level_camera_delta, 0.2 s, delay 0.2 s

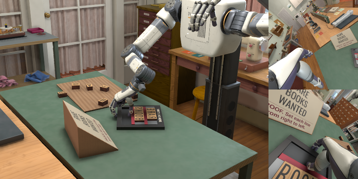R -50 721 1483, 0 100 0, -100 0 -2, 50, tips 15 14 124, 24 79 126, 6 79 125, -10 40 66, -22 39 60. L 245 244 1220, 0 100 0, 80 0 60, 96, tips 15 12 123, 21 -106 124, 4 -106 125, -13 -107 122, -28 -104 102. Base. Camera 744, 0 37 93, 100 -1 0

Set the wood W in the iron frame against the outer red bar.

R500485500t500500500i500500500m500500500r500501499l500500500 L500500500
